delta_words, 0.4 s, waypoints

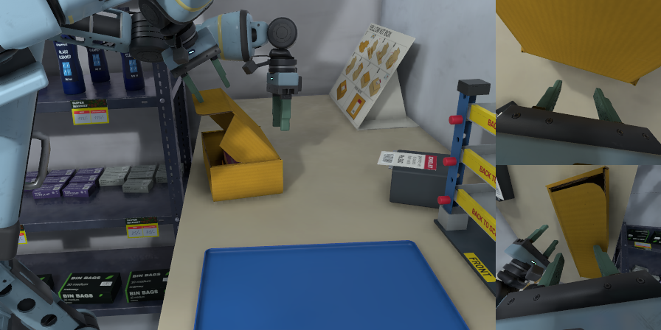R -90 232 968, 37 89 28, -89 42 -17, 56. L 64 337 1021, -5 98 -18, -21 17 96, 60. Base. Camera 454, -2 40 92, 100 5 0

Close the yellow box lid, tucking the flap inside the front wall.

R right 1 down 1 tipaway 0 close 1 L left 7 down 38 near 16 tipnear 1 tipleft 3 B500500500
